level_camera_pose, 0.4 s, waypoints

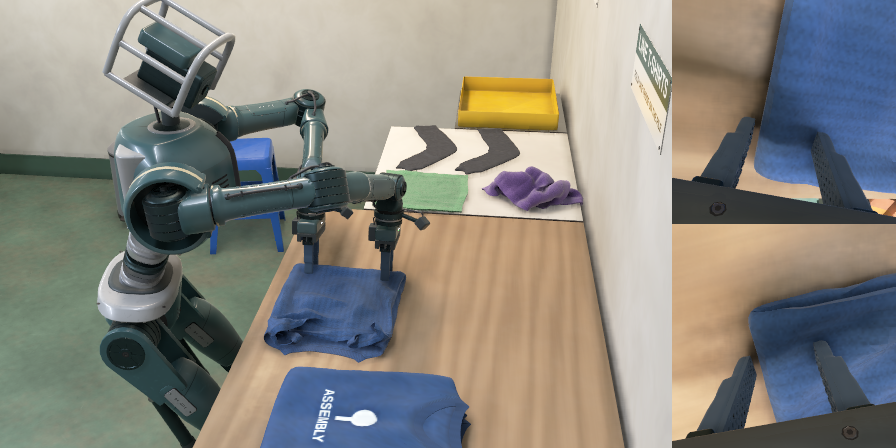R 97 1009 1716, -4 99 -16, -19 -17 -97, 51. L -83 1008 1753, -3 98 -19, -18 -19 -96, 50. Base. Camera 1836, -1 46 89, 100 2 0
R524752679496599484481483403051 L479752688497598481482481404050 B500500500

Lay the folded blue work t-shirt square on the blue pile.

R524755679 L479754688497598481482481404050
